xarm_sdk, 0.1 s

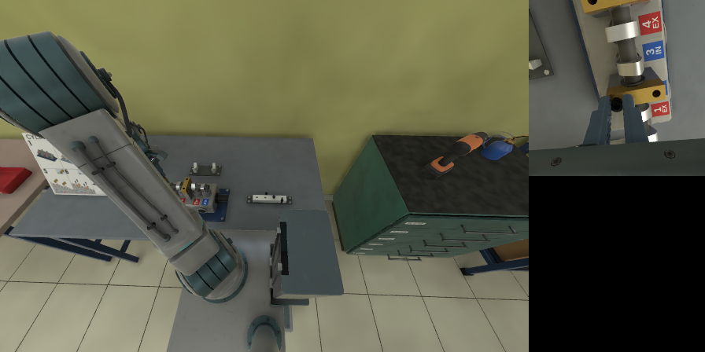R 350 -323 194, 0 0 -100, 13 99 0, 12. Base. Head -89 54. Camera -75 78 766, 1 -58 -81, -100 -2 0
arm.set_servo_cartesian([349.7, -322.7, 193.7, -179.7, -0.1, 172.7])
arm.set_gripper_position(93)
base.move(0.0, 0.0, 0.0)
head.move(-88.7, 54.3)

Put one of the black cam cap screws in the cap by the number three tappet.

arm.set_servo_cartesian([349.7, -323.7, 191.7, -179.7, -0.1, 142.7])
arm.set_gripper_position(2)
base.move(-0.1, 0.0, 0.0)
head.move(-88.6, 54.3)
